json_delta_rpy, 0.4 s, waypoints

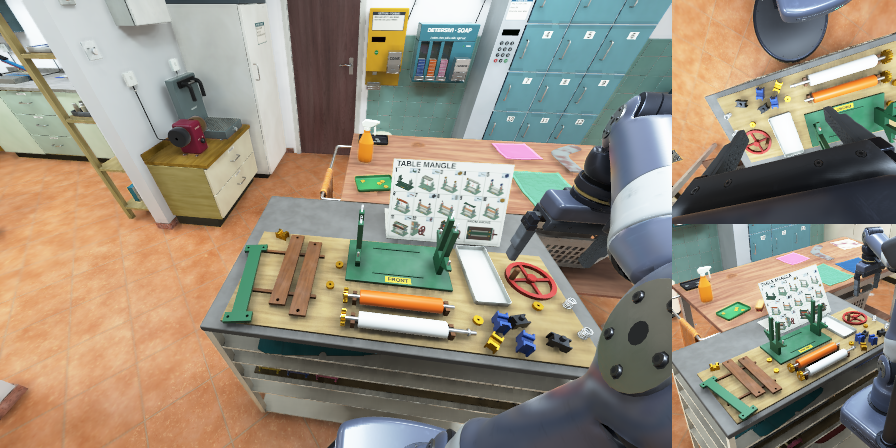R 372 -166 325, 0 0 -100, 0 100 0, 110. Base. Camera 24 164 662, 75 10 -66, 14 -99 0

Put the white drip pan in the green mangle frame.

{"arm": {"position": {"x": 90.5, "y": -21.0, "z": -100.6}, "rotation": {"roll": 0.1, "pitch": -0.1, "yaw": 1.2}}}
